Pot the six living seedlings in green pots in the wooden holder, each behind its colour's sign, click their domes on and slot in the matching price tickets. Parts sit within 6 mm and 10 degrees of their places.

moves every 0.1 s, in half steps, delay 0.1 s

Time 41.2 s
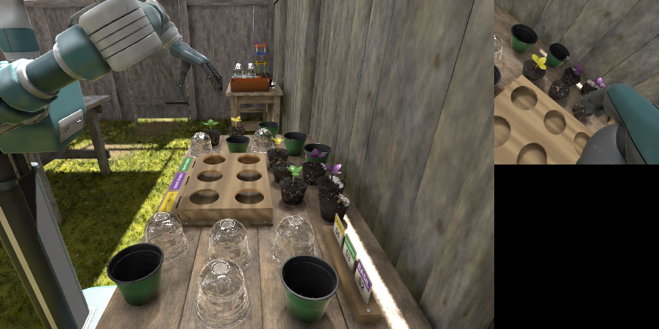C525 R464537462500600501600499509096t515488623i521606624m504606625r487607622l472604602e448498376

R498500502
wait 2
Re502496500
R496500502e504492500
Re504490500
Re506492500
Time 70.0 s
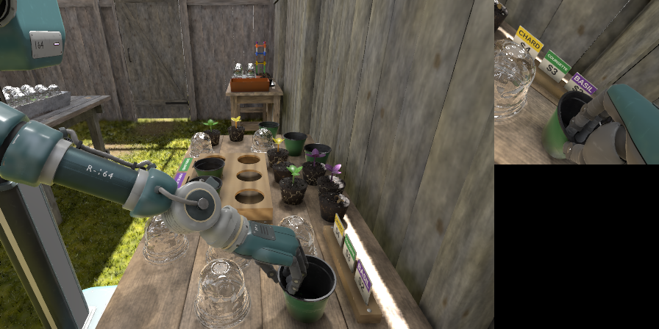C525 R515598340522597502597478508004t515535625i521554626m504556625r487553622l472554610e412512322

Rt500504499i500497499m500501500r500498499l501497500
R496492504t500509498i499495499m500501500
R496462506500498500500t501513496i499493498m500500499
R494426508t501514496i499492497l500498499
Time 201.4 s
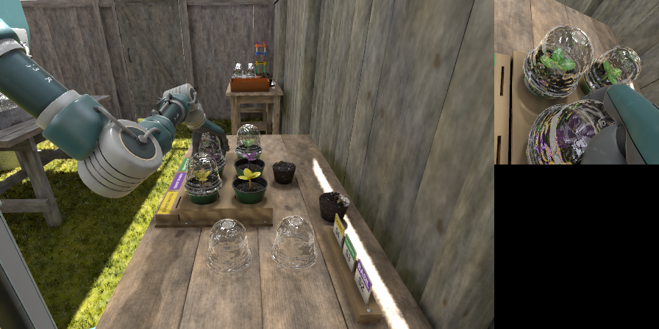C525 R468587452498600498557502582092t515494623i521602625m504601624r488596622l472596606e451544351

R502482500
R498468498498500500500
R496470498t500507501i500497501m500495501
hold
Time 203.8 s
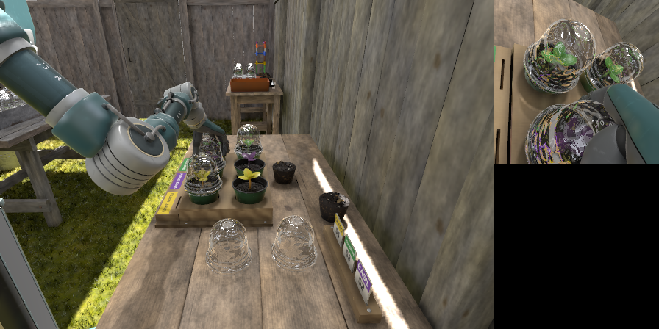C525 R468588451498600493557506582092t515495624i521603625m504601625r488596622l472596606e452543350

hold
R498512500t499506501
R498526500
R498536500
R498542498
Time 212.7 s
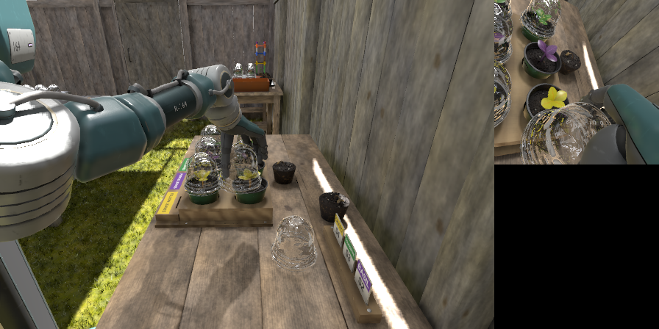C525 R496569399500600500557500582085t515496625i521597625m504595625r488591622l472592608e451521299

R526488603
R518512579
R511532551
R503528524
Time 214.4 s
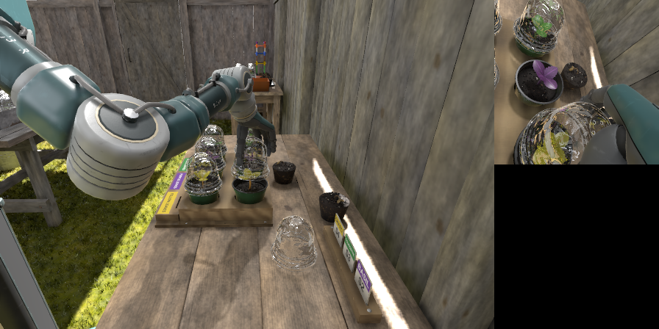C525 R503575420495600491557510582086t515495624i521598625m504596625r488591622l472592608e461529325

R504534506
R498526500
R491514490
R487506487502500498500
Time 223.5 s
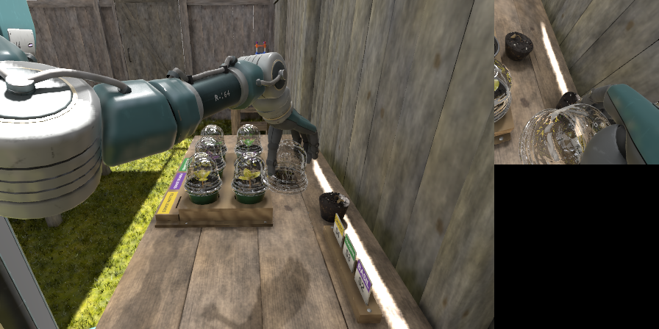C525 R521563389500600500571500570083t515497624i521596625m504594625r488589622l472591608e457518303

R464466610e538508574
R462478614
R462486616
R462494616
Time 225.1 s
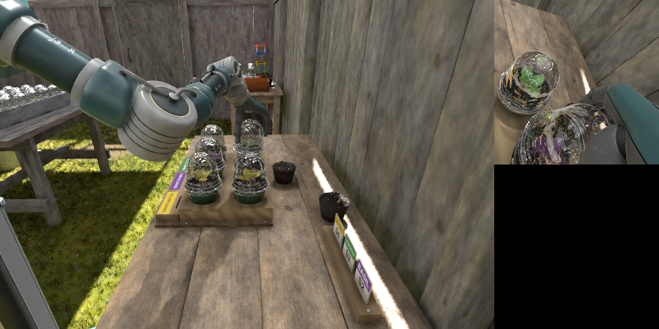C525 R502571452500600500571500571084t515496624i521596625m504595625r488589622l472591608e464530354

R500510502494500502500
R506526506484502507500
R511538511476502509500
R511542513474500509500
R507538510480500507500
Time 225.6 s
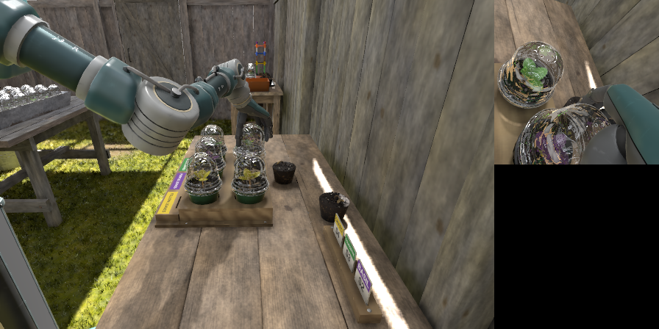C525 R503575453496600491571509570085t515496624i521596625m504595625r488589622l472591608e464528359

R502530502
R496518496
R487510489502500498500
R485504487506500494500
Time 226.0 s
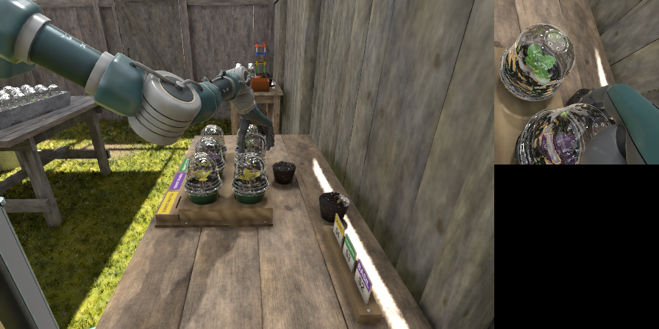C525 R504581453493598482571518569085t515496624i521596625m504595625r488589622l472591608e464528365

R485506487511498487500
R485510491515498485500
R488512493515498485500
R490516495511500487500
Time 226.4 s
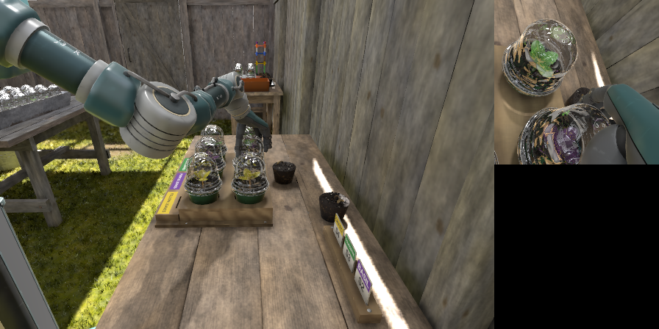C525 R502583451500599489571508570085t515496624i521597625m504595625r488589622l472591608e462532358

R496524498506500494500
R500530500
R502542500
R500548500
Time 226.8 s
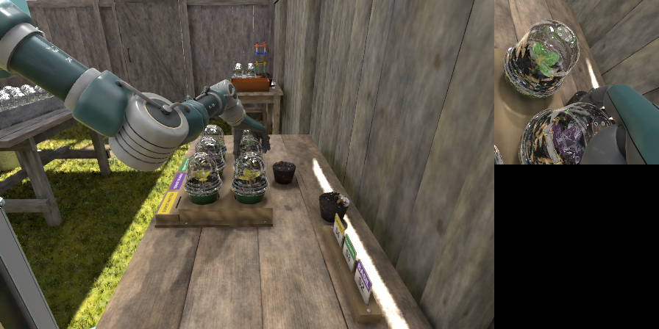C525 R501586451506600495571499571086t515494624i521596625m504595625r488589622l472591608e460534355

R500548498
R500544496
R500542496
R500540496
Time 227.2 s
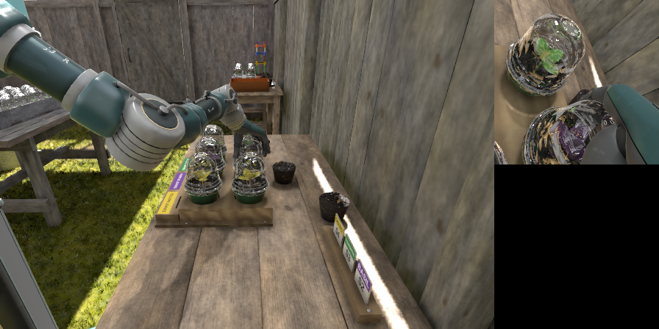C525 R501589451506600495571499571089t514492623i521597624m504595625r487590621l472591608e459535356

hold
hold
R500520494t501510502i500496501e501500490
R500498494
R500480496t501510502
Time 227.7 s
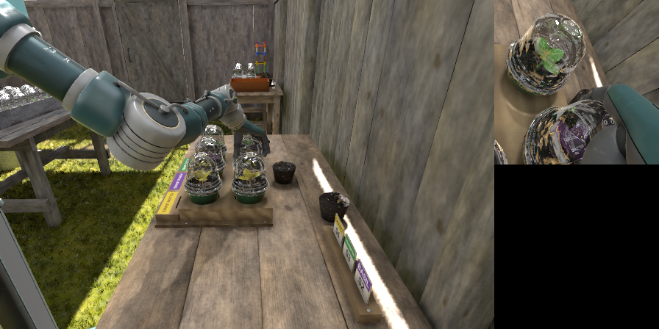C525 R501588451505600495571500571089t514492623i522597625m504596625r487590621l472591608e460535356

R500466498
R496468498
hold
R496494500
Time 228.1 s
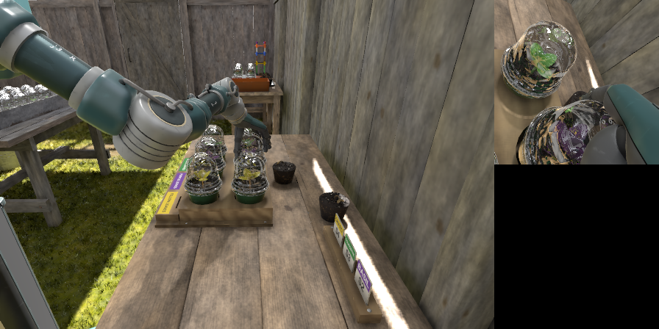C525 R502584451505600495571500571089t515493624i522598625m504596625r487591622l472591608e461534355

hold
Rt499509501i499495501m500496500
hold
R496500502
R496510502
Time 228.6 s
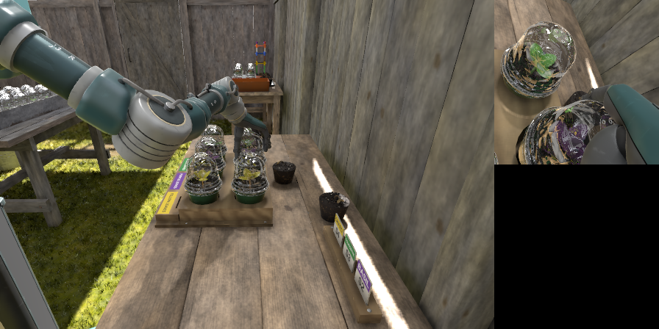C525 R502584451505600495571500571089t515493623i522598625m504596625r487591622l472591608e461533354

R496524502t499506501i500496501m500497500r500499500
R498524500t500502500i500499500m500499500
R498516500t500499500i500501500m500501500r500501500l500501500
Rt500499500i500501500r500502500
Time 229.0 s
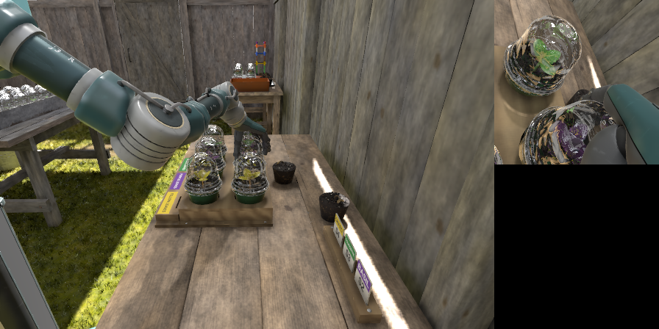C525 R502587451505600494571500571089t515493623i522598625m504596625r487591622l472591608e460534355

Rt500498500i500502500m500502500r500502500l500502499
Rt500498500i500502500m500503500r500503500l500503499
Rt500496499i500503500m500506500r500507500l500507497
Rt500493498i500509498m500510499r500513499l500512494
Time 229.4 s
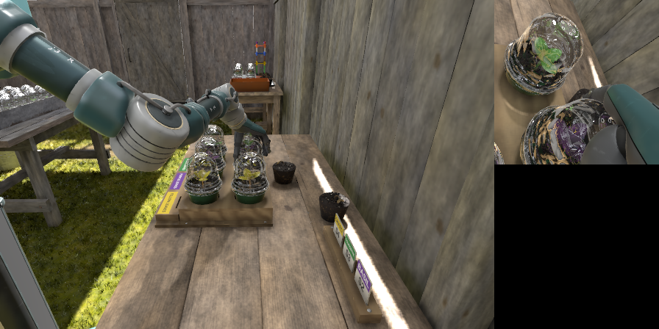C525 R502588451505600495571500571094t515491623i522600625m504598625r487593622l472591608e460535355

Rt500489495i499513495m500514496r500517496l500516490
Rt500487493i499513492m500513493r501515495l500518487
Rt499485491i499513492m500514491r500519489l498519485
Rt497491493i500511491m500511492r500514491
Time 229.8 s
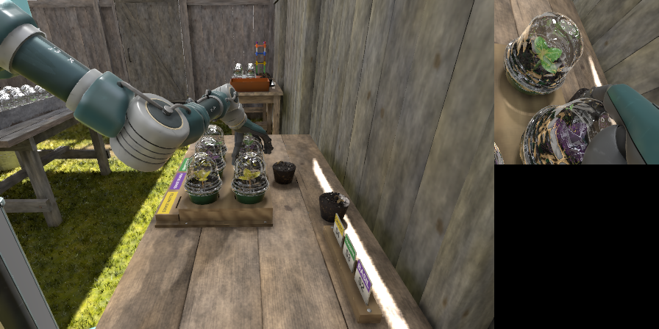C525 R502588451505600494571500571096t515481620i521612621m504612622r487609619l473605602e460535355

Rt500495496i500507495
hold
hold
R496468500
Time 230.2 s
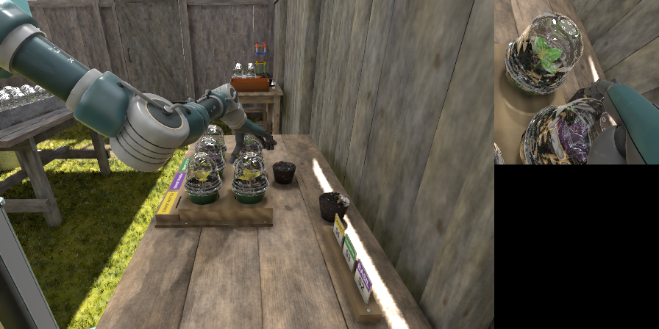C525 R502588451505600494571500571096t515469612i521625612m504625613r487625609l471621588e460535355

R496432500
R498404502
R498404502e528464498
R498414502
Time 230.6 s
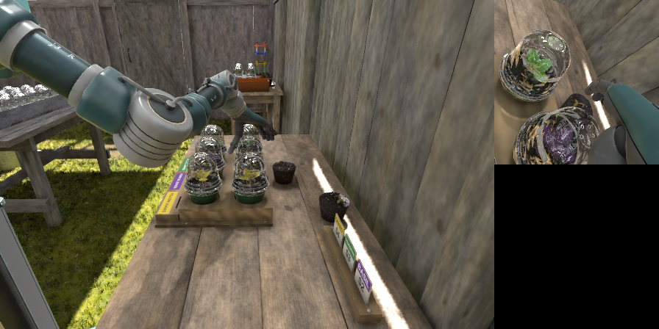C525 R502577451505600495571500571096t515469612i521625612m504625613r487625609l471621588e462532354

R498432500
R496460500
hold
hold
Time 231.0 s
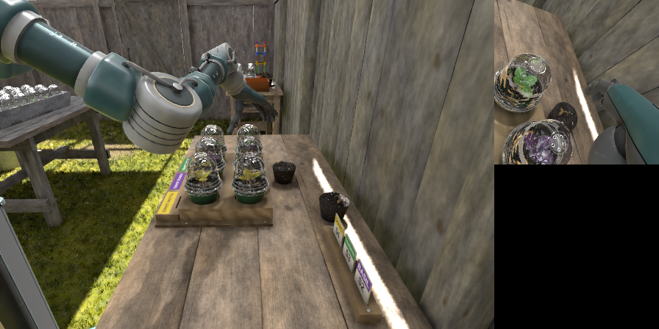C525 R502563451505600495571500570096t515469612i521625612m504625613r487625609l471621588e466527354

hold
hold
Rt500501501i499497502m500493502r500499501
Rt500506505i497492506m500462504r500476507l500493506
Rt501512509i496486510m501432485r500436498l503463518
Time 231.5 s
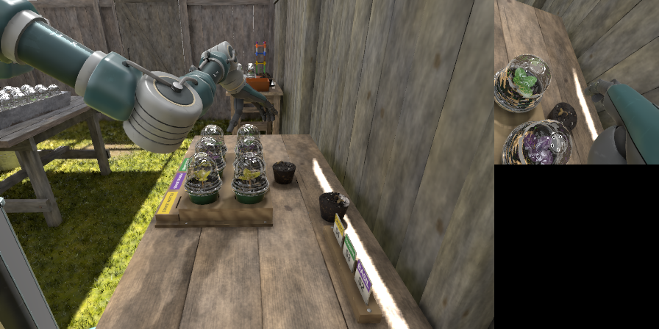C525 R502563451505600495571500570096t515470612i520623613m504619615r487624610l471621589e466526354

Rt498516509i496485509m502435466r502425471l507429502
Rt501513506i497488506m503462462r503447454l507430469
Rt500507503l504460458
Rl501491472
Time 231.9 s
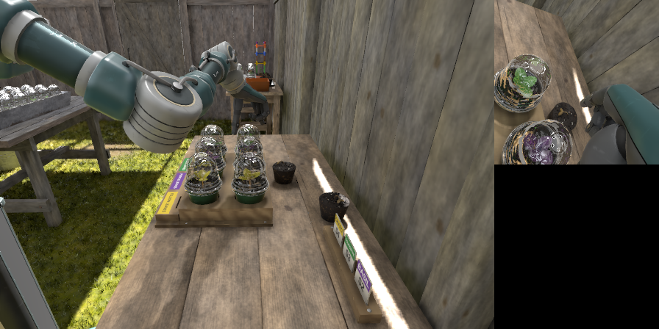C525 R502563451505600495571500570075t515486623i515606623m506545581r489542578l478541580e466526354

Rm500499496l501500489
R500496498t500503501i500492502r500500495l501501495
R509480477504504500500t500508502i500487502
R521466451506510500500t500512501i500484501
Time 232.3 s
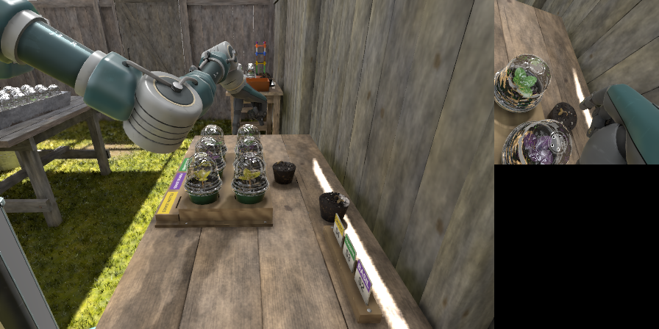C525 R502563450505600495571500570068t515489623i515600625m506544575r490540568l479539561e466526354

R534476420510518501500t500512501i500489500
R543494402512522503500t500510500i500490500
R546514393512524505500t500510500i500489500
R548520395512524505500t500510500i500489500e481502409
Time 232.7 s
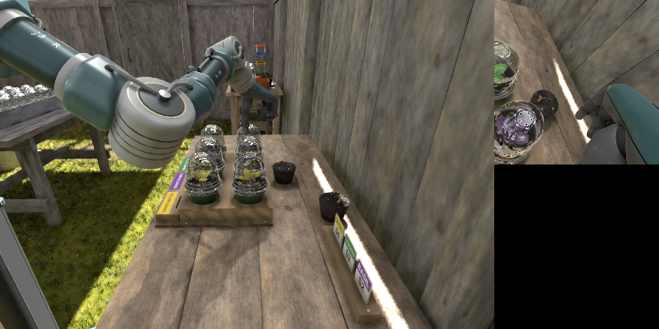C525 R510559434504600502579496561045t515504625i515584626m506544575r490540566l479539560e466527341

R546528397512524503500t500510500i500489500e477500411
R546530397514524503500t500509500i500488500
R544532397514524503500t500509500i500489500
R546530395514524503500t500510500i500493500
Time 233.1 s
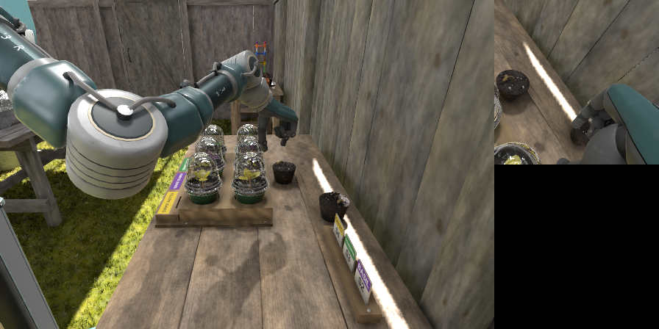C525 R519565413501599511588494546025t515516625i515569626m506544574r490540566l479539560e461527323

R546532395512522503500t500511500
R546532397512522503500t500502499i500496499
R546532397512524503500t500503499i500494499m500500498r500500498l500500498
R546530397512524503500t500505500i499500500m500500499r500500499l500500499e475486451
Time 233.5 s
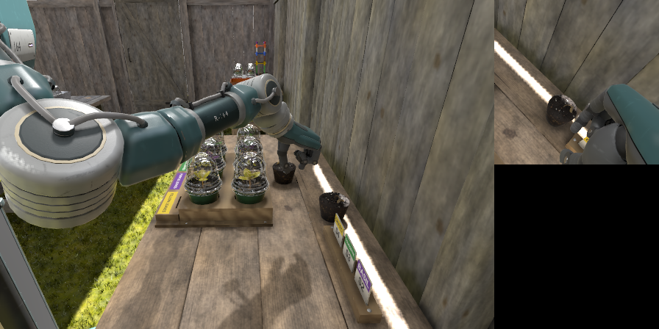C525 R528571395501598519594493533013t515525625i515564626m506544574r490540566l479539560e455527310

R546530397512524501500t500505499i500498499e480484457
R546532397514524501500t500505499m500500498r500501498l501500498
R546532397514524503500t500501500i500502500m500500501r500500501l501500501
R546532395512524503500
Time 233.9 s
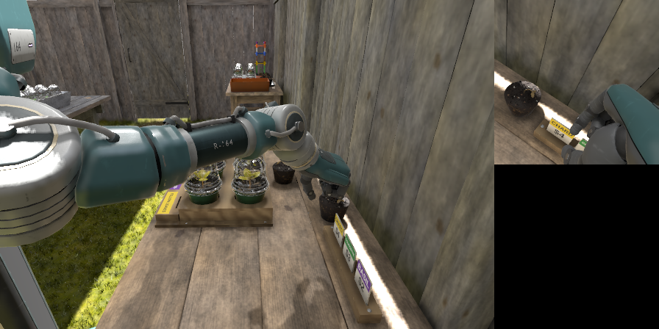C525 R539579372503596529599493514006t515531623i516559624m506544572r490541564l479539558e450525301

R546532397512524503500
R544534397512524503500
R545532399512522501500
R541530406512522501500
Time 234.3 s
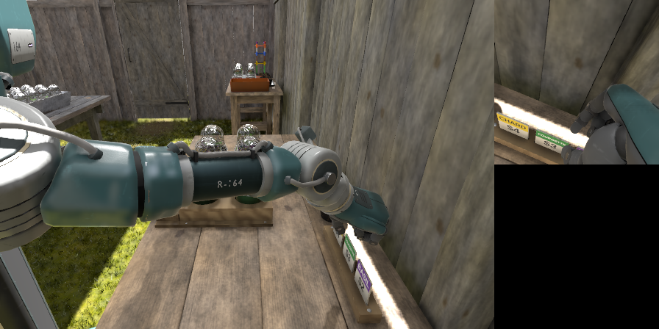C525 R549585351505593536600495497008t515530624i516562625m506544574r490540566l479539560e448523298

R532532426510518501500
R521530449506512500500
R511518473502506500500
hold
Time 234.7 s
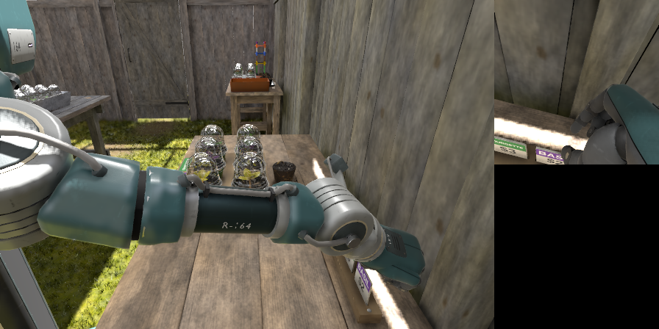C525 R556592337509591542599497487008t515530624i516563625m506544574r490540566l479539560e450524300

R496498502
hold
hold
hold
hold
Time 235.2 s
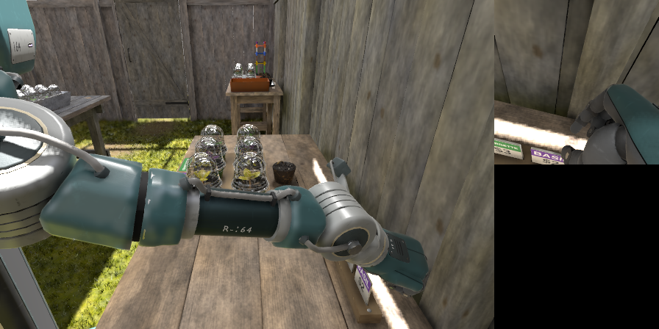C525 R556592337509591541599497486008t515530624i516563625m506544574r490540566l479539560e450525301

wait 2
R484508501
R474522497t500502500i500499500
R476534497t500504500i500497500
R488532499t500504500
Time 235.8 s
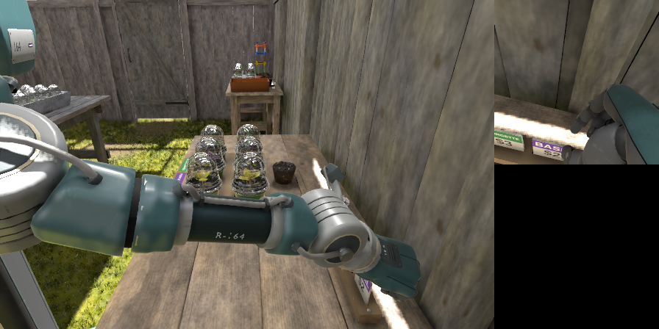C525 R553595336509591541599497486007t515531624i516562625m506544574r490540566l479539560e448525300

R496522502t500504500i500497500
Rt500504500i500497500
Rt499504500i500496500
Rt500504500
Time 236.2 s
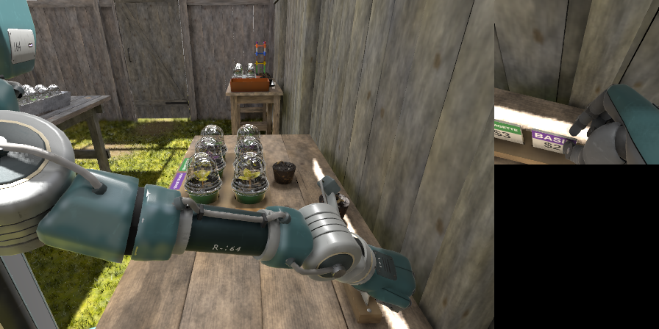C525 R553600336508591542599497487000t515536624i516558625m506544574r490540566l479539560e448527301

Rt500504500i501496500
Rt500504500i500496500
Rt500504500i501496500
Rt500503499i500497499r500500499
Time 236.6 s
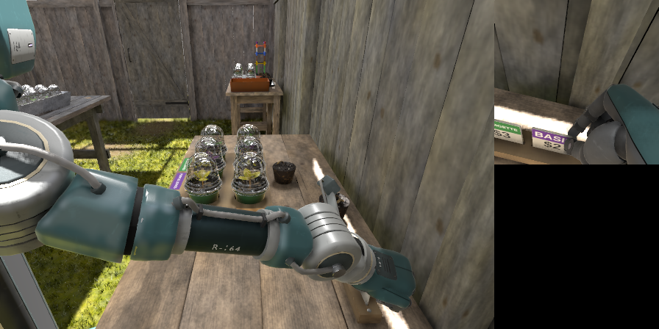C525 R553599336509591542599497487000t515539625i516555626m506544574r490540566l479539560e448527301

Rt501507497i501493497m500500497r500500497l500500498
R496478504t501508497i501492497
R494442506t501509497i502491497m500500497r500500497l501500497
R487408511m500500497r500500497e492458454
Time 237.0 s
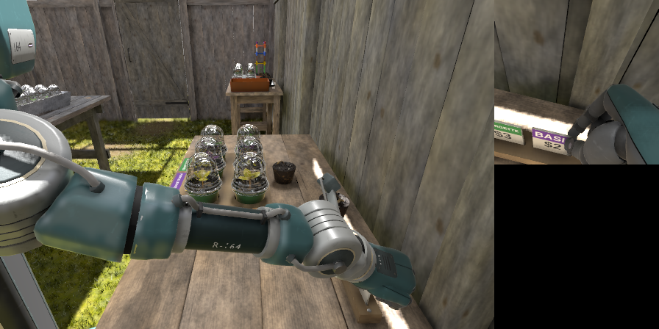C525 R553597336508591542599497486000t515540624i516554625m506544572r490540564l479539558e448527301

R475392523i501492497m500500497r500500497l501500498
R458396540498500500500m500500497r500500497l500500498
R445406557
R432424570496498500500m500500497r500501497l500500498
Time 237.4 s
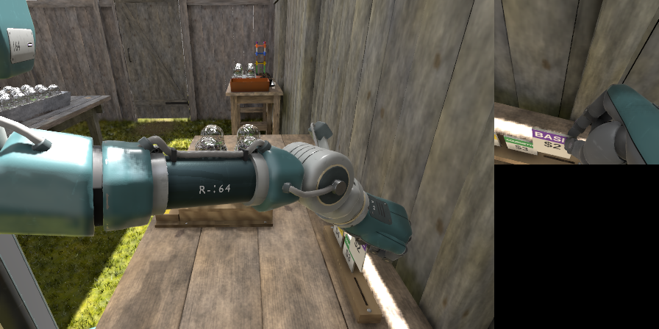C525 R549579340509591541599496486000t515540624i516554625m506544568r490540561l479540555e445519291

R426436580496498500500
R421452586496498500500m500500497r500501498l500501498
R417464589496500500500
R415472589496500500500m500501498r500501498l500501498
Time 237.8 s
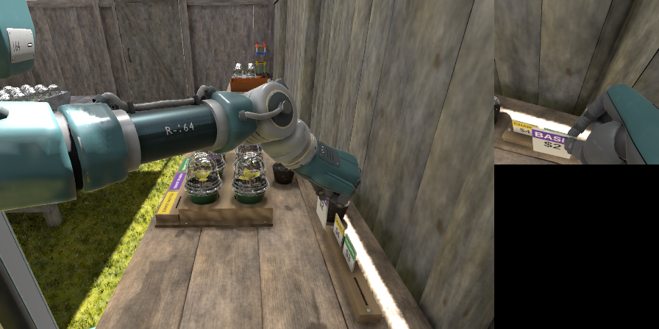C525 R534565356510592537599495486000t515540624i516554625m506544565r490541558l479540553e441516286

R415476589496500500500e503520514
R415480589494498500500e507526522
R417480589494498500500m500500499r499502499l500501500e512532531
R417480591496500500500
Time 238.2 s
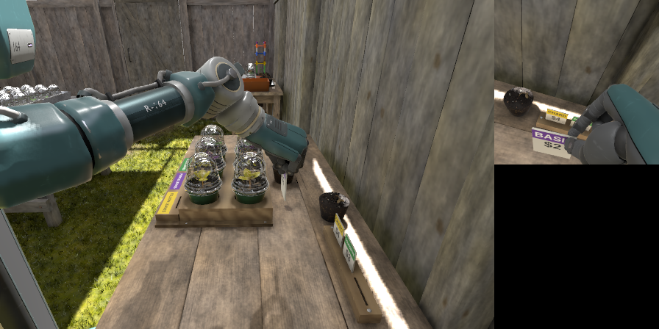C525 R517561373511593534599494486000t515540624i516554625m506545564r490542556l478541551e441520289

R415482591496500500500
R415482589494500498500
R417482589494498498500
R417480589494500500500e522544581
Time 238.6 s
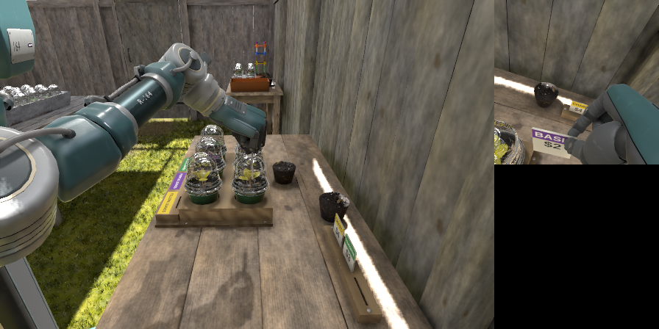C525 R501556391512594531599492486000t515540624i516554625m506545563r490543556l478542551e444530300

R415482589494500500500e523542591
R417480589e522540601
R417482589494500500500e516538607
R417482589494500500500e512532616
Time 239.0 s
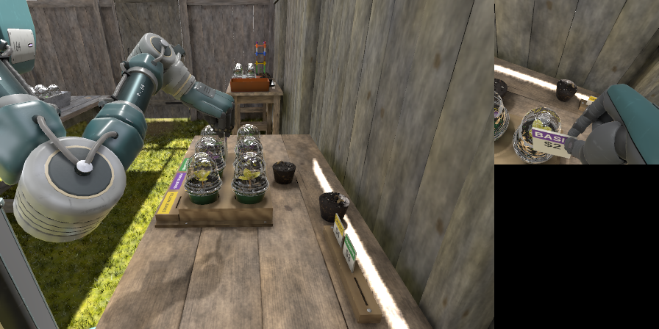C525 R484553409512595528599491486000t515540624i516554625m506545563r490543556l478542551e448539319

R417486591494500498500e505526620
R420494584e488530613
R432502574496498498500e428560608
R439510563496500500500e391570600
